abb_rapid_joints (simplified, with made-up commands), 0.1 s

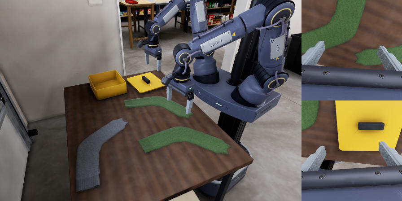R joints 14 2 -6 119 -23 54 -8, 323 -353 151, 0 0 -100, 0 -100 0, 110. L joints -28 38 -4 89 -18 63 34, 475 45 156, 0 0 -100, 0 -100 0, 110. Torso joints 449. Base. Camera 950 507 631, -47 -67 -57, -81 58 -1
T_ROB_R: MoveAbsJ [14.3,1.7,-6.0,119.0,-23.0,54.4,-7.6], v10, fine, tool0;
T_ROB_R: g_MoveTo 110.0;
T_ROB_L: MoveAbsJ [-27.7,38.2,-3.7,88.9,-18.0,62.8,34.3], v10, fine, tool0;
T_ROB_L: g_MoveTo 110.0;
Set_torso [448.9];
Set_base [0.0,0.0,0.0];

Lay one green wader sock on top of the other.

T_ROB_R: MoveAbsJ [13.8,2.3,-5.5,118.8,-23.1,54.4,-7.4], v30, fine, tool0;
T_ROB_L: MoveAbsJ [-27.6,37.9,-3.8,89.3,-18.0,62.6,34.4], v20, fine, tool0;
